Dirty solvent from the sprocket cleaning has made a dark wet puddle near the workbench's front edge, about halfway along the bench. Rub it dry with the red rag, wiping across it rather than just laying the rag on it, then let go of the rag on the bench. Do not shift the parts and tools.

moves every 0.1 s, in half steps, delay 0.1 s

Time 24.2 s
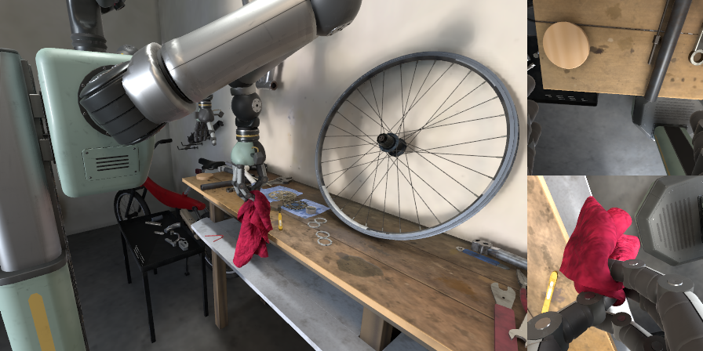C516 R495565416503600498410502457000t500494643i523496643m500512649r477484638e526465361 L435549564500600500560500420126t500576645i523426647m500426647r477426647e369464531

R570542399490492492500e509538416
R570538401490494494500e503542412
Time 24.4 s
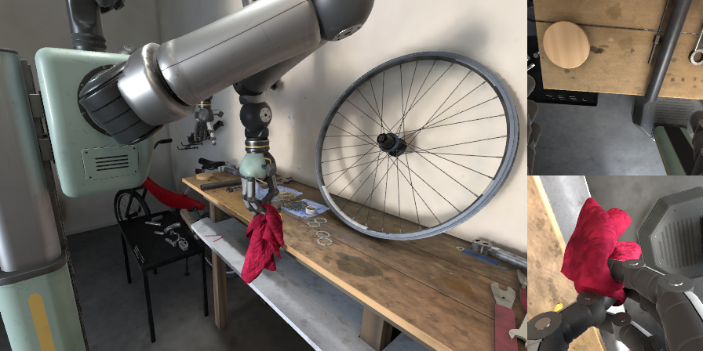C516 R503571405505600494411502454000t500494643i523497643m500512649r477484638e528468351 L435549564500600500560500420126t500576645i523426647m500426647r477426647e369464531

R570530405492496496500e494544406
R571524409494496496500e486546398
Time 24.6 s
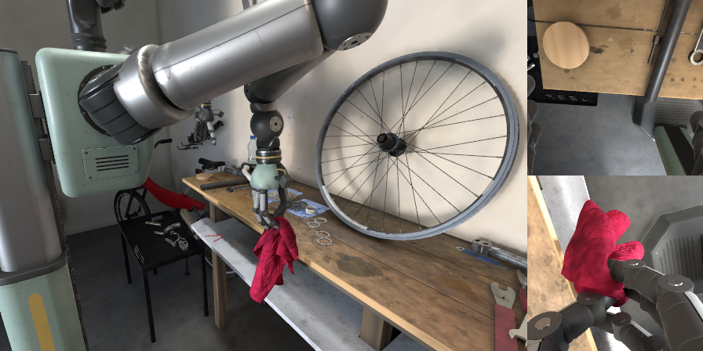C516 R510575395507599491412501452000t500494643i523497643m500512649r477484638e528473341 L435549564500600500560500420126t500576645i523426647m500426647r477426647e369464531

R573516411e474548395
R573510413e466550399
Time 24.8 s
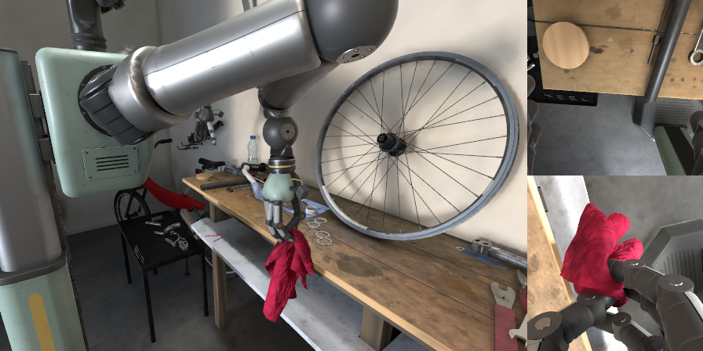C516 R518577385507599489413501451000t500494643i523497643m500512649r477484638e526478329 L435549564500600500560500420126t500576645i523426647m500426647r477426647e369464531

R573510417e463542411
R569512427500500496500e463526431
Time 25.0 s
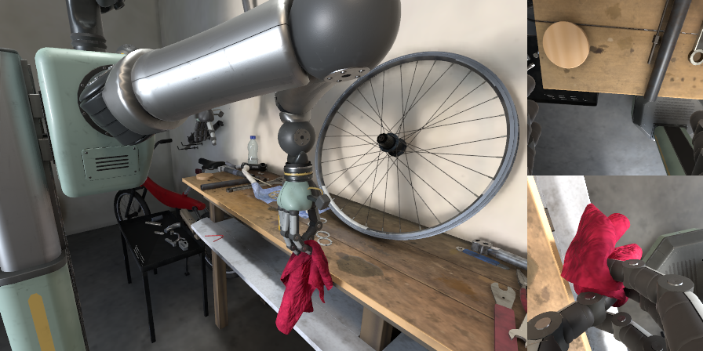C516 R524578378507599490413501451000t500494643i523497643m500512649r477484638e522484316 L435549564500600500560500420126t500576645i523426647m500426647r477426647e369464531

R566518447502500494500e474532457
R563526472504500492500e487540472
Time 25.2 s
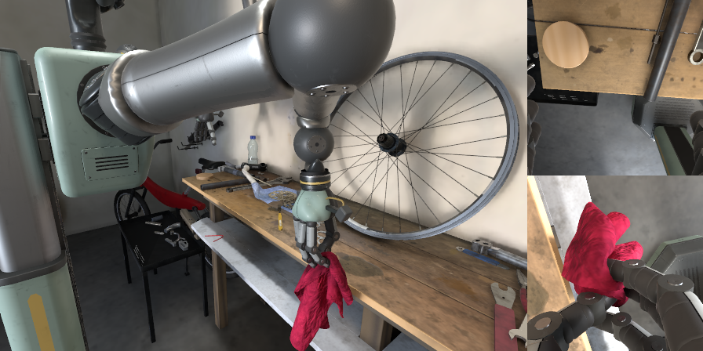C516 R533580368508599490413503451000t500494643i523497643m500512649r477484638e517488308 L435549564500600500560500420126t500576645i523426647m500426647r477426647e369464531

R558536496506498488500e498530488
R553540516509498486500e506522506
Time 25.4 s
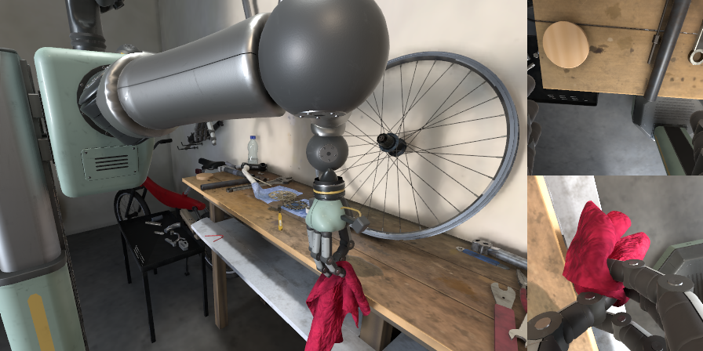C516 R539583366510599491413505451000t500494643i523497643m500512649r477484638e515493305 L435549564500600500560500420126t500576645i523426647m500426647r477426647e370464531

R549540532509500486500e515516513
R547538538509500486500e519516521
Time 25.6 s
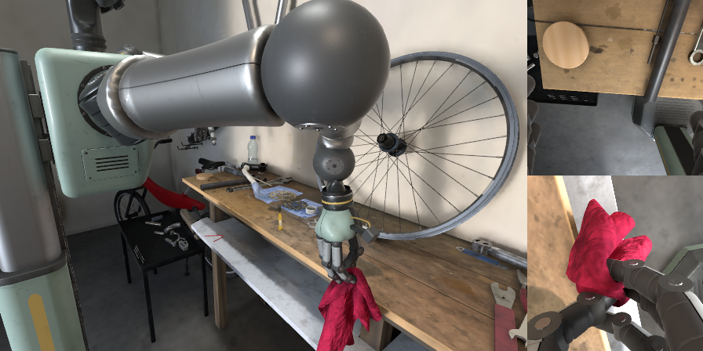C516 R546589368516599495414512451000t500494643i523497643m500512649r477484638e516495305 L435549564500600500560500420126t500576645i523426647m500426647r477426647e370464531

R546532542510498488500e521512527
R544524540508498490500e521508529
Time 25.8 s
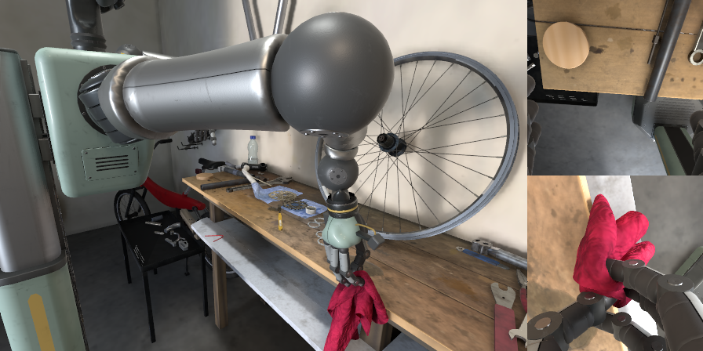C516 R552593373521598498414517451000t500494643i523496643m500512649r477484638e518497307 L435549564500600500560500420126t500576645i523426647m500426647r477426647e370464531

R535516535506500494500
R529512527504500496500
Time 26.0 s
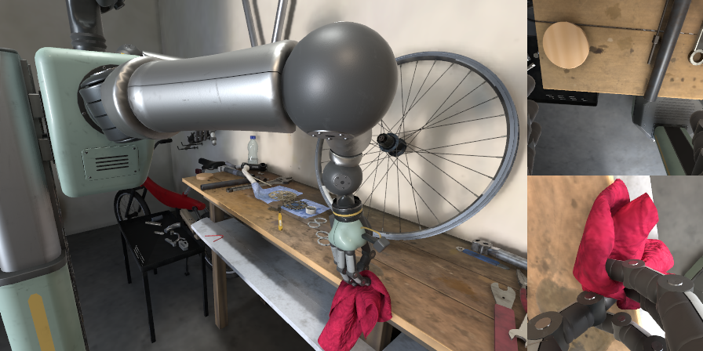C516 R556595377523597500415521451000t500494643i523497643m500512649r477484638e520498310 L435549564500600500560500420126t500576645i523426647m500426647r477426647e370464531

R521512519
R514512511
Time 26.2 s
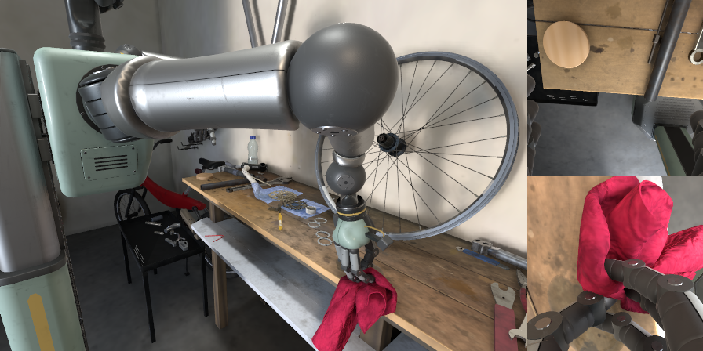C516 R559596379524597501415522452000t500494643i523496643m500512649r477484638e522497313 L435549564500600500560500420126t500576645i523426647m500426647r477426647e370464531

hold
hold
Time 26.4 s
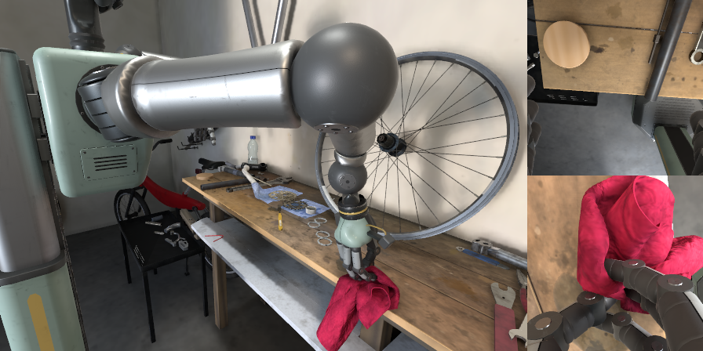C516 R560596380525597501415522451000t500494643i523496643m500512649r477484638e523497315 L434549564500600500560500420126t500576645i523426647m500426647r477426647e370464531

hold
hold
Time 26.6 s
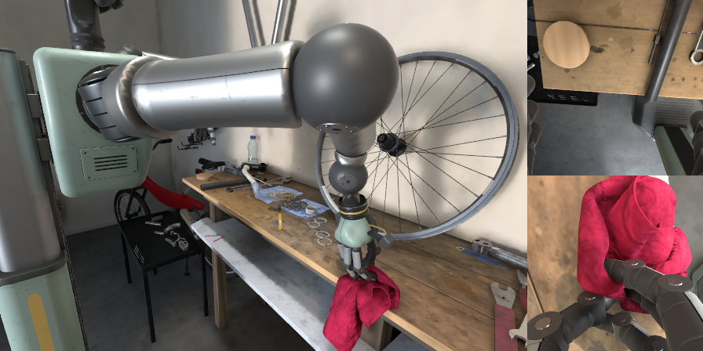C516 R560596380525597501415522451000t500494643i523496643m500512649r477484638e523497315 L434549564500600500560500420126t500576645i523426647m500426647r477426647e370464531

R497508514
R491506532
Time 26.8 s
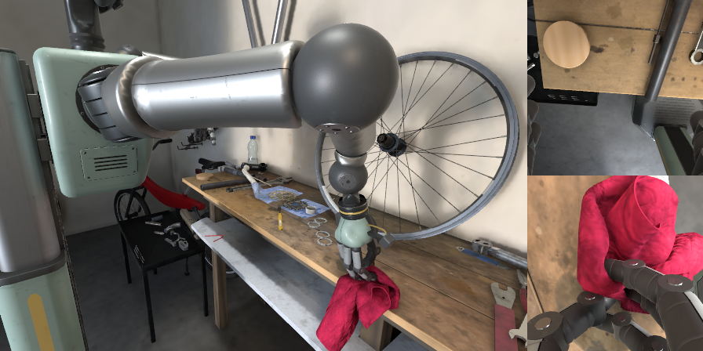C516 R560596381525597501415522452000t500494643i523496643m500512649r477484638e523497315 L434549564500600500560500420126t500576645i523426647m500426647r477426647e370464531

R480506549
R470506557
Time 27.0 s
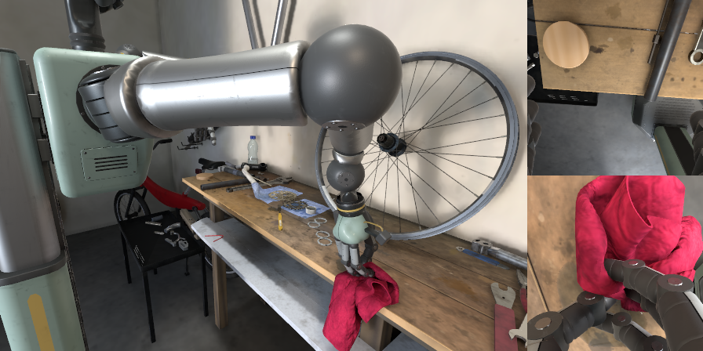C516 R560596385525597501415522452000t500494643i523496643m500512649r477484638e525496318 L435549564500600500560500420126t500576645i523426647m500426647r477426647e370464531

R474506553
R484506541
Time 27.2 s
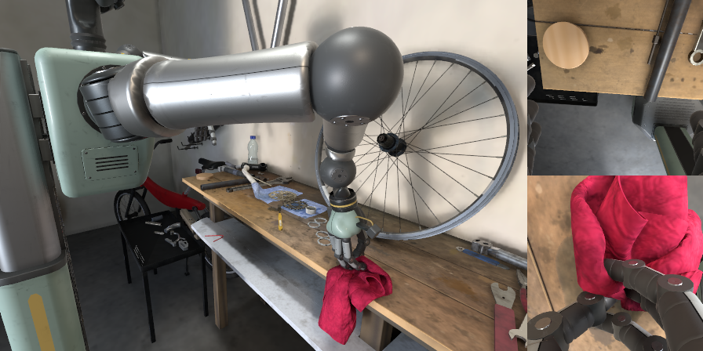C516 R557596391525597501415522451000t500494643i523496643m500512649r477484638e527496323 L435549564500600500560500420126t500576645i523426647m500426647r477426647e370464531

R503506516502500500500
R522506493
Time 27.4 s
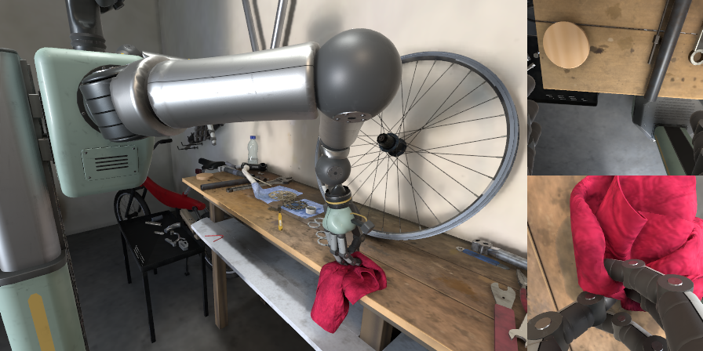C516 R556596395525597501415522451000t500494643i523496643m500512649r477484638e529495328 L435549564500600500560500420126t500576645i523426647m500426647r477426647e370464531

R541506470e493502482
R550504458e489500472
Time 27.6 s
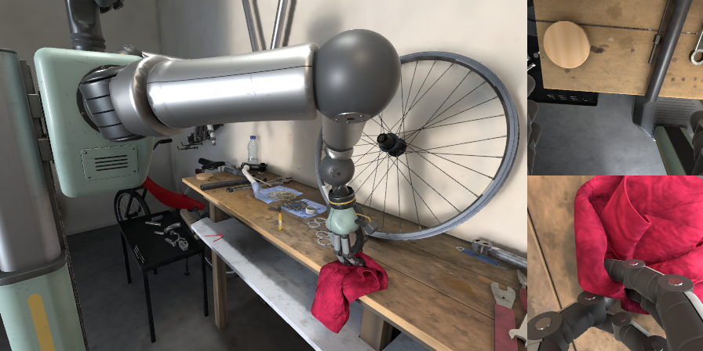C516 R559596394525597501416522451000t500495643i523496643m500513649r477484638e529495327 L434549564500600500560500420126t500576645i523426647m500426647r477426647e369464531

R548504458e491502478
R535504473
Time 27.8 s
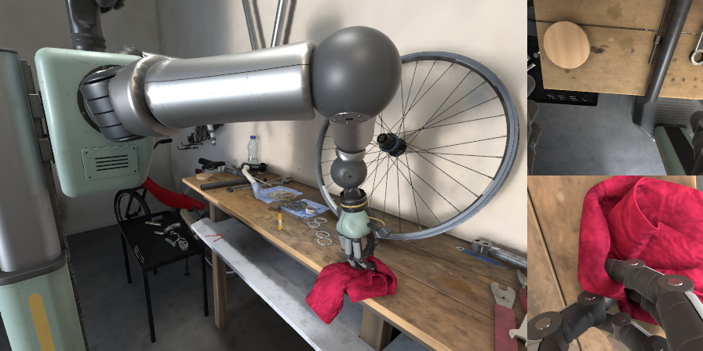C516 R565596390525597502415523452000t500495643i523496643m500512649r477484638e528495325 L435549564500600500560500420126t500576645i523426647m500426647r477426647e369464531

R516504497 L498498498
R497504524
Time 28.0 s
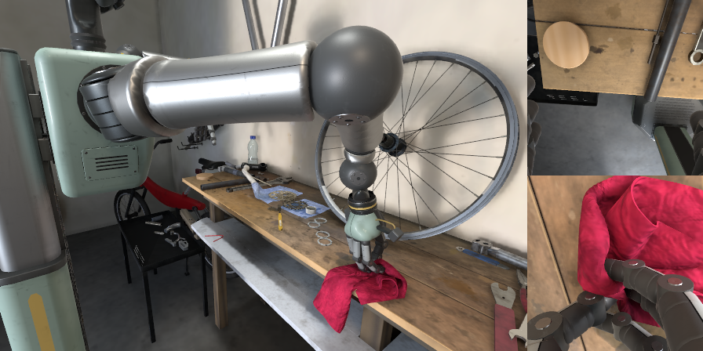C516 R568596388525597502415522452000t500495643i523496643m500513649r477484638e527495323 L435549564500600500560500420126t500576645i523426647m500426647r477426647e370464531

R482502547
R472502559
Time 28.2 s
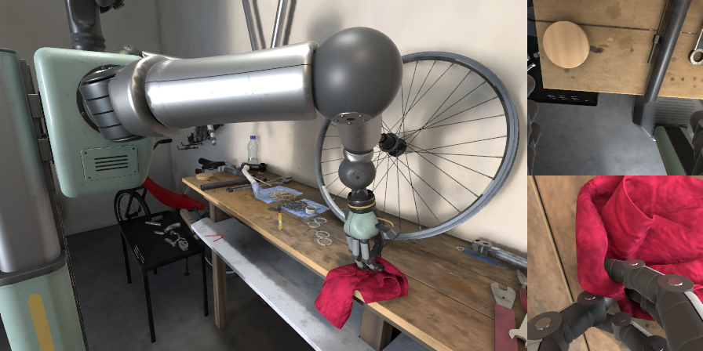C516 R568596391525597501415522452000t500495643i523496643m500512649r477484638e528495326 L435549564500600500560500420126t500576645i523426647m500426647r477426647e369464531

R474502553
R484502541 L498498498
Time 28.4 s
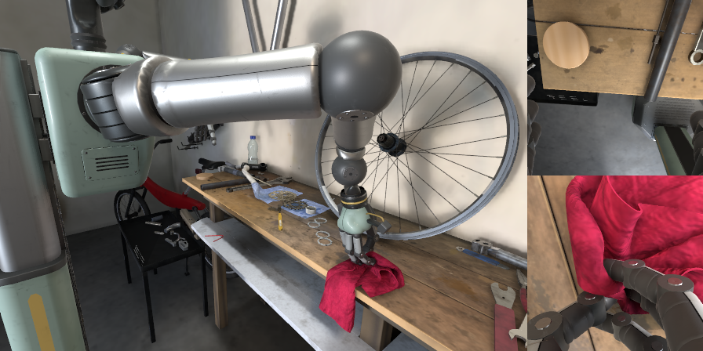C516 R565596398525597501415523452000t500495643i523496643m500512649r477484638e530495331 L435549564500600500560500420126t500576645i523426647m500426647r477426647e370464531

R505502514
R524500489
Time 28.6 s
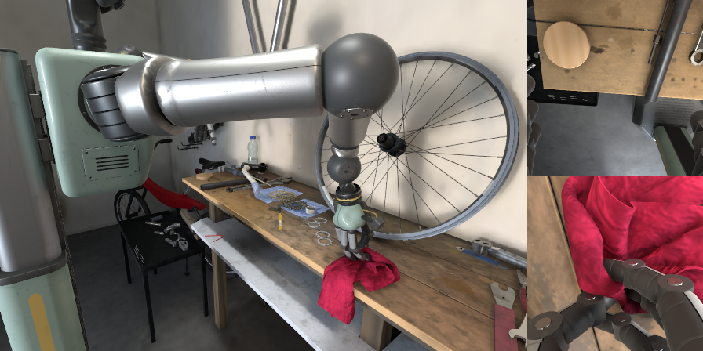C516 R564596401525597501416522451000t500495643i523496643m500513649r477484638e531495335 L435549564500600500560500420126t500576645i523426647m500426647r477426647e369464531

R541502470
R548502458e495500484
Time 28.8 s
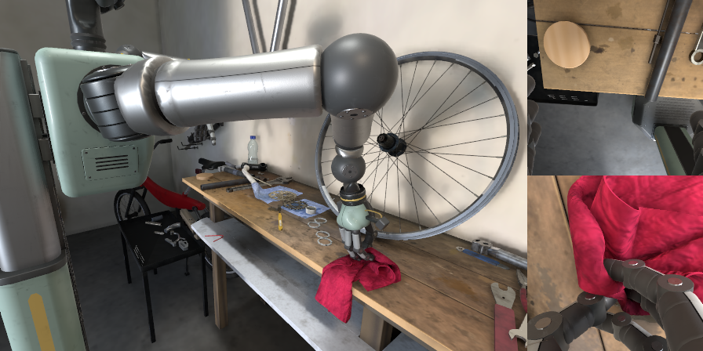C516 R567596400525597501416522451000t500495643i523496643m500513649r477484638e531495335 L435549564500600500560500420126t500576645i523426647m500426647r477426647e369464531

R547502460
R537502473
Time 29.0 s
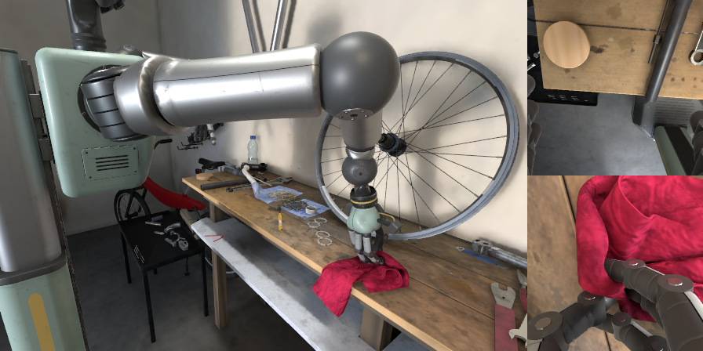C516 R573596396525597501415522452000t500495643i523496643m500513649r477484638e531495333 L435549564500600500560500420126t500576645i523426647m500426647r477426647e369464531

R516502497
R497502524
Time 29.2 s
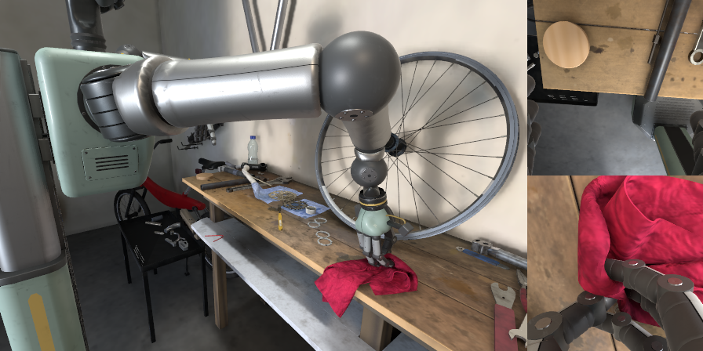C516 R576596394525597502415522452000t500495643i523496643m500513649r477484638e530495332 L435549564500600500560500420126t500576645i523426647m500426647r477426647e369464531

R482500547
R472502559
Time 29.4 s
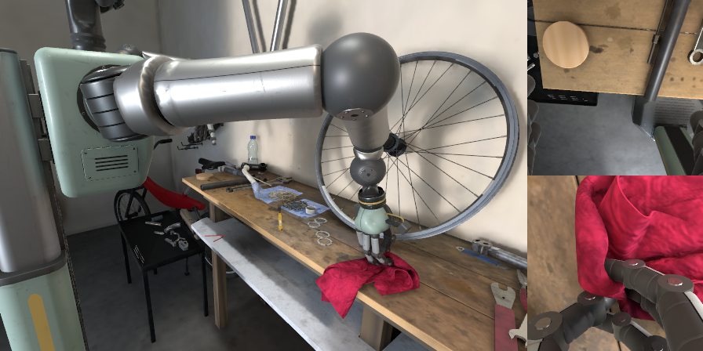C516 R576596397525597501415523452000t500495643i523496643m500513649r477484638e531495334 L435549563500600500560500420126t500576645i523426647m500426647r477426647e369464531

R474502553500496500500
R484500541500494500500
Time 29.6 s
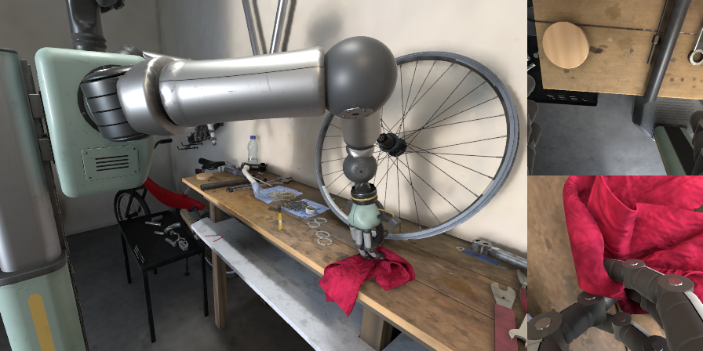C516 R573596404525597501416523451000t500495643i523496643m500512649r477484638e532495339 L435549564500600500560500420126t500576645i523426647m500426647r477426647e370464531

R505500514500492500500
R522502489498490500500
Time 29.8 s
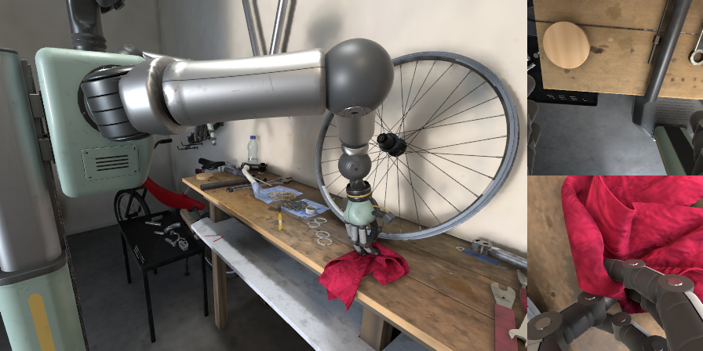C516 R572596408525597502417522449000t500495643i523496643m500513649r477484638e533494342 L435549564500600500560500420126t500576645i523426647m500426647r477426647e369464531

R535502465496486500500
R542502446496482500500
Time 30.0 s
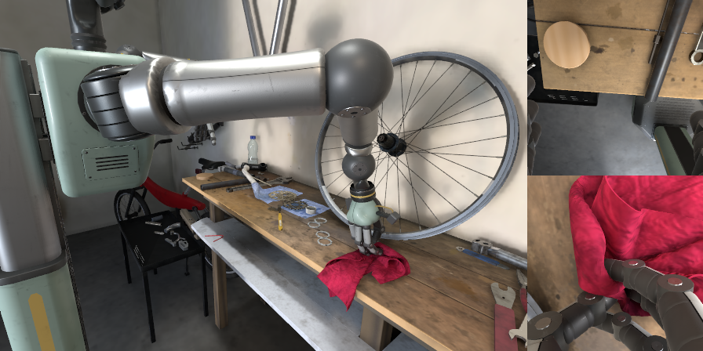C516 R575596406525597502419522445000t500495643i523496643m500513649r477484638e533494342 L435549564500600500560500420126t500576645i523426647m500426647r477426647e369464531

R542500438494482498500
R538498437492482496500
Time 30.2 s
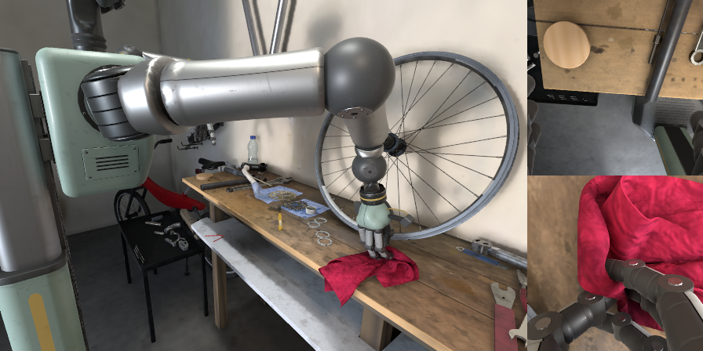C516 R580596400525597502423521439000t500495643i523496643m500512649r477484638e533495340 L435549564500600500560500420126t500576645i523426647m500426647r477426647e369464531

R531486433492482496500
R525470433494484496500
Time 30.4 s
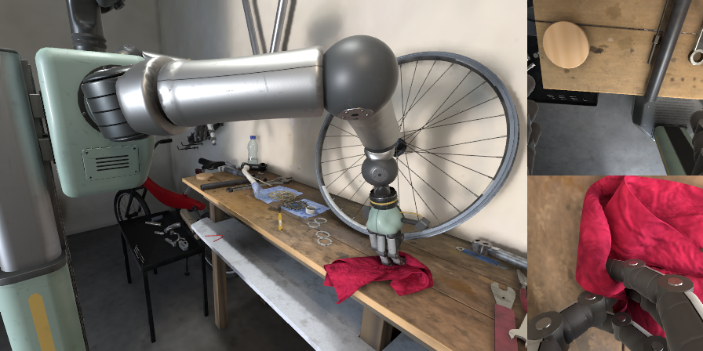C516 R584596394526597500428519434000t500495642i523496643m500513649r477484638e532495336 L435549564500600500560500420126t500576645i523426647m500426647r477426647e369464531

R515450431494486498500
R507434432492486498500t500524484
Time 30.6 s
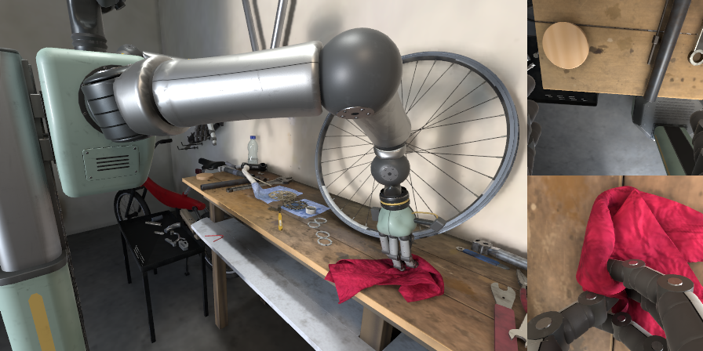C516 R586593388527596500431519430000t500495642i523496643m500513649r477484638e530494331 L435549564500600500560500420126t500576645i523426647m500426647r477426647e369464531

R502424436494488498500
R498422438496492498500
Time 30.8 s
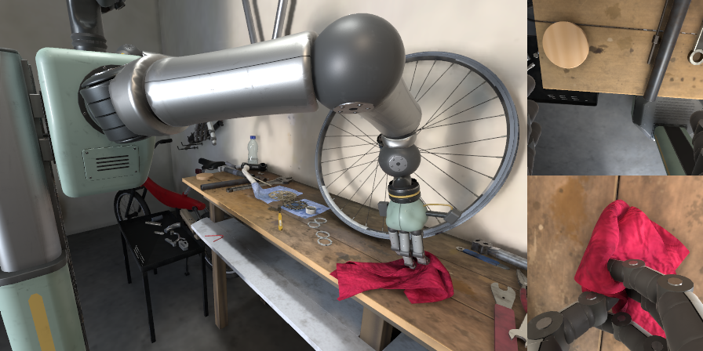C516 R588584379527596498436517425000t500496642i523496643m500513649r477484638e527492325 L435549564500600500560500420126t500576645i523426647m500426647r477426647e369464531

R494422444496494498500
R492424450496494498500
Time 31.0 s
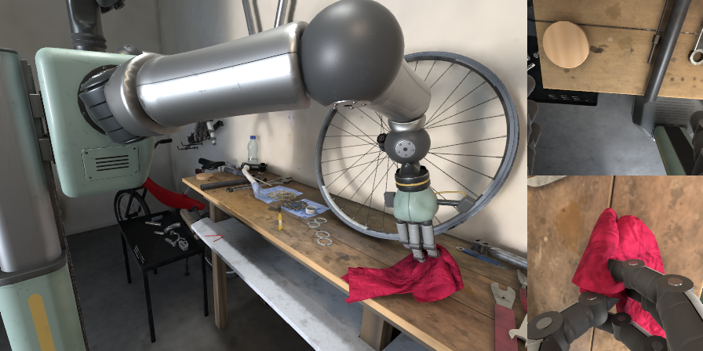C516 R587576372528596498438517423000t500496642i523496643m500513649r477484638e524491318 L435549564500600500560500420126t500576645i523426647m500426647r477426647e369464531

R490432456
R491438464498500500500e485482483
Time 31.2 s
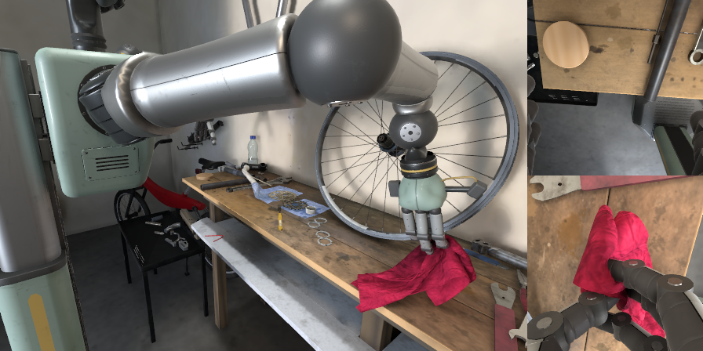C516 R587570368529596498440516422000t500496642i523496643m500513649r477484638e521490313 L435549564500600500560500420126t500576645i523426647m500426647r477426647e369464531

R491452476e492478494
R491466484e494482496
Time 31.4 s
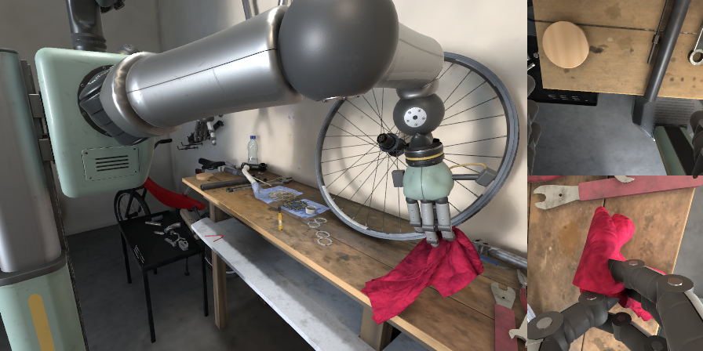C516 R586562364529596497440516422000t500496642i523496643m500513649r477484638e519489311 L435549564500600500560500420126t500576645i523426647m500426647r477426647e369464531

R494484490498500500500
hold
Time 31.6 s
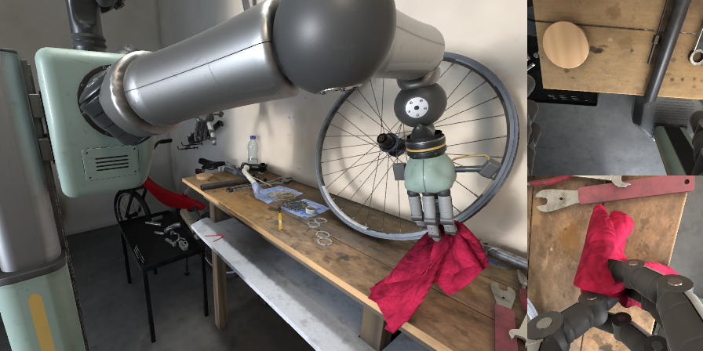C516 R585559362529596497440516422000t500496642i523496643m500513649r477484638e518487309 L435549564500600500560500420126t500576645i523426647m500426647r477426647e369464531

hold
hold
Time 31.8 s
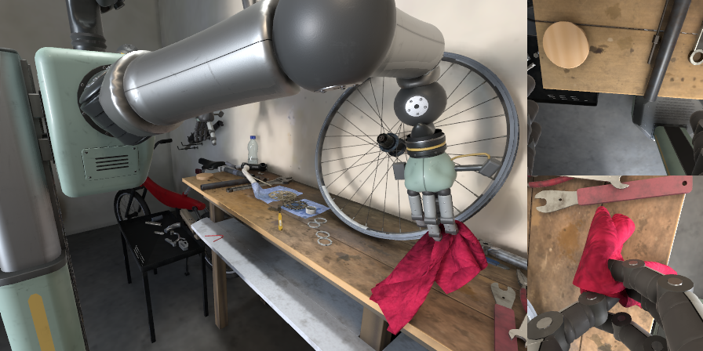C516 R585559362529596496439515422000t500496642i523496643m500513649r477484638e518487309 L435549564500600500560500420126t500576645i523426647m500426647r477426647e369464531

hold
hold
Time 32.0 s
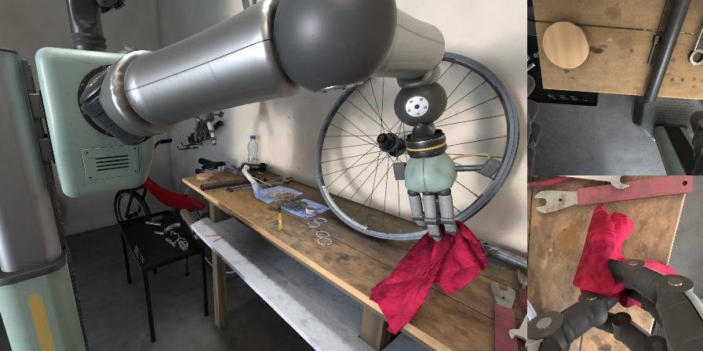C516 R585559362529596496439515422000t500496642i523496643m500513649r477484638e518487310 L435549564500600500560500420126t500576645i523426647m500426647r477426647e369464531

R496498502
R496498504
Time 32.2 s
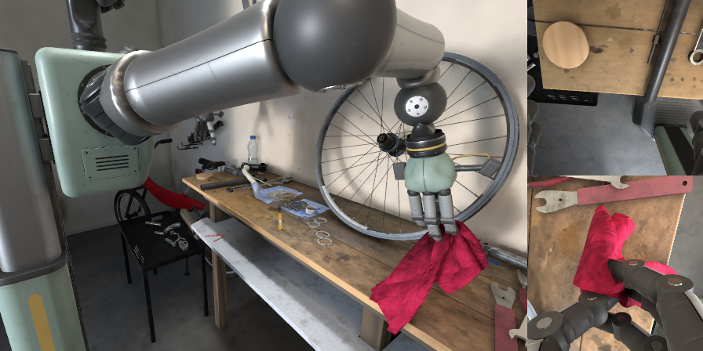C516 R585559362529596496439515422000t500496642i523496643m500513649r477484638e518487310 L435549564500600500560500420126t500576645i523426647m500426647r477426647e369464531

hold
hold
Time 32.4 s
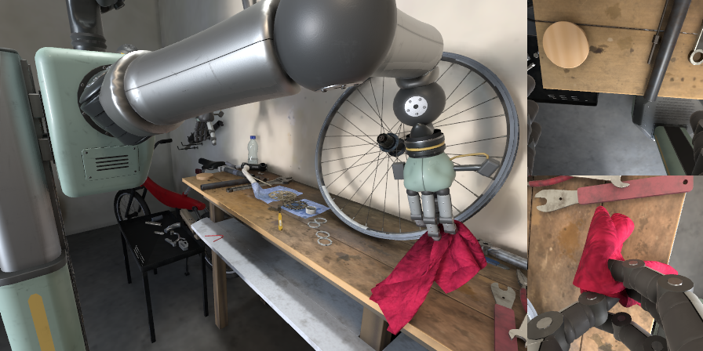C516 R585559363529596496439515422000t500496642i523496643m500513649r477484638e518487310 L435549564500600500560500420126t500576645i523426647m500426647r477426647e369464531

hold
hold
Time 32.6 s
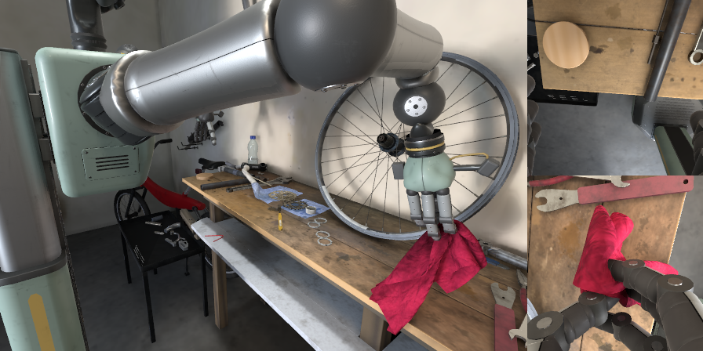C516 R585559363529596496439515422000t500496642i523496643m500513649r477484638e518487310 L435549564500600500560500420126t500576645i523426647m500426647r477426647e369464531

hold
hold
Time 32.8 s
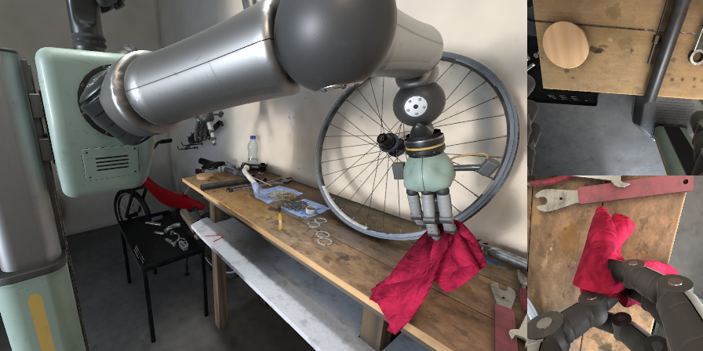C516 R585559363529596496439515422000t500496642i523496643m500513649r477484638e518487310 L435549564500600500560500420126t500576645i523426647m500426647r477426647e369464531

hold
hold
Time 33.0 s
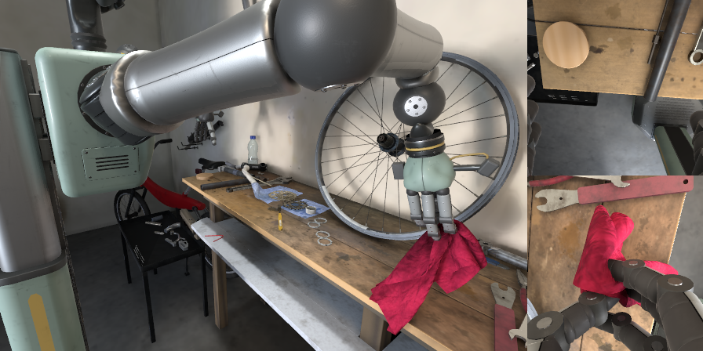C516 R585559363529596496439515422000t500496642i523496643m500513649r477484638e518487310 L435549564500600500560500420126t500576645i523426647m500426647r477426647e369464531

hold
hold
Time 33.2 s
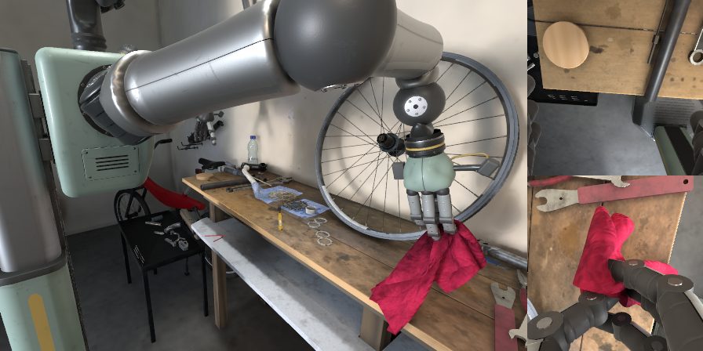C516 R585559363529596496439515422000t500496642i523496643m500513649r477484638e518487310 L435549564500600500560500420126t500576645i523426647m500426647r477426647e369464531

hold
hold
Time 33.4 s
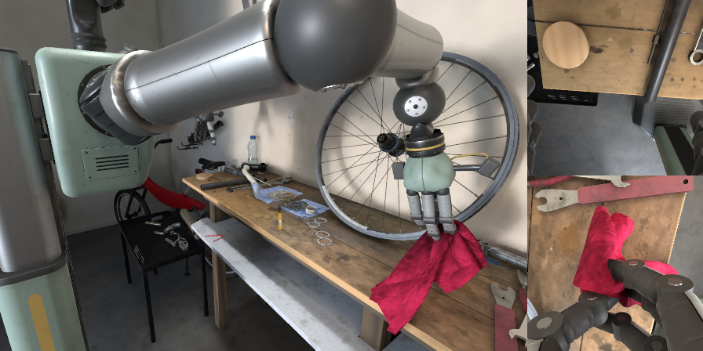C516 R585559363529596496439515422000t500496642i523496643m500513649r477484638e518487310 L435549564500600500560500420126t500576645i523426647m500426647r477426647e369464531

R488502500502502500500
R474508505502504500500
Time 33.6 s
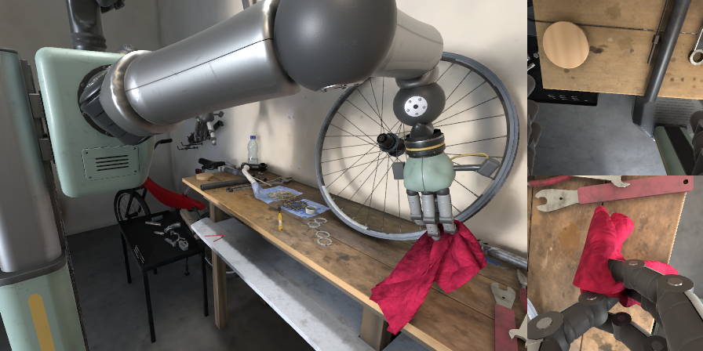C516 R585559363529596496439515422000t500496642i523496643m500513649r477484638e518487310 L435549564500600500560500420126t500576645i523426647m500426647r477426647e369464531

R456516508504508500500
R436526512506514500500
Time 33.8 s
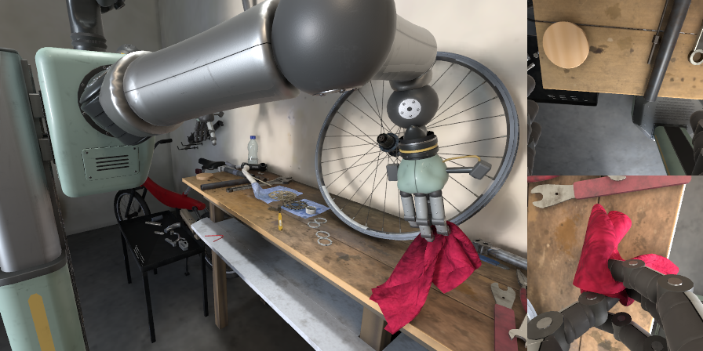C516 R582560363528596497438516423000t500496642i523496643m500513649r477484638e517488309 L435549564500600500560500420126t500576645i523426647m500426647r477426647e369464531

R417534517508518502500
R405540520510520504500
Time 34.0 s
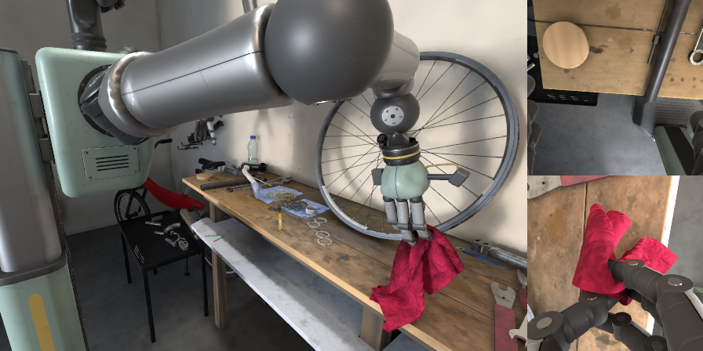C516 R576563365528596497434517427000t500496642i523496643m500513649r477484638e516490306 L435549564500600500560500420126t500576645i523426647m500426647r477426647e369464531

R399544522510522504500
R399546522510522504500e494508494
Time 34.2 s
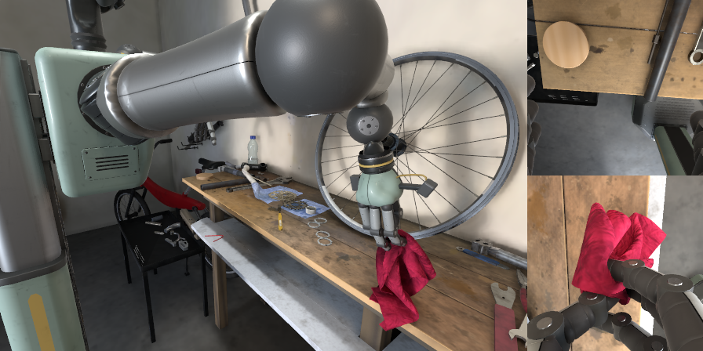C516 R563569368527596499427520434000t500496642i523496643m500513649r477484638e514492304 L435549564500600500560500420126t500576645i523426647m500426647r477426647e369464531

R405546524508522504500
R415548525508520504500
